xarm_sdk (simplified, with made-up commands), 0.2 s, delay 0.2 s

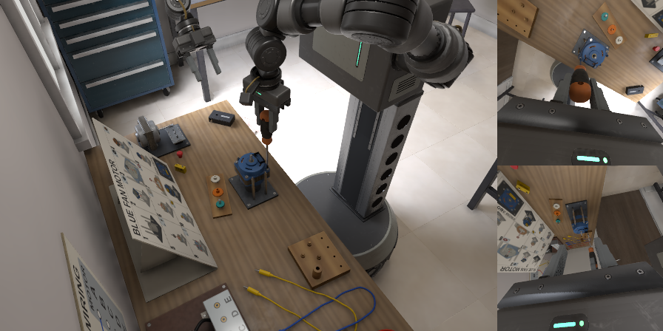R 448 -191 277, 0 69 -73, -100 0 0, 51. L 427 82 270, 0 0 -100, 23 -97 0, 32. Base. Camera 819 681 895, -33 -59 -74, -85 53 -5
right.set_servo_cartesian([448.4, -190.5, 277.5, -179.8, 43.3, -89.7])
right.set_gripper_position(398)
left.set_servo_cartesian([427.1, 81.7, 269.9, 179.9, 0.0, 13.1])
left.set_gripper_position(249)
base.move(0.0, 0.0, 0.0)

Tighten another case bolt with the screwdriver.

left.set_servo_cartesian([427.9, 81.8, 266.9, 180.3, 0.2, -12.6])
left.set_gripper_position(2)
